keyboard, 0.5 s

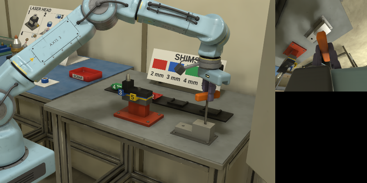R 215 377 988, -1 100 -1, 43 -1 -90, 17. Base. Camera 522, 1 35 94, 100 -2 0

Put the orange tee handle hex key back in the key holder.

> f11 x17
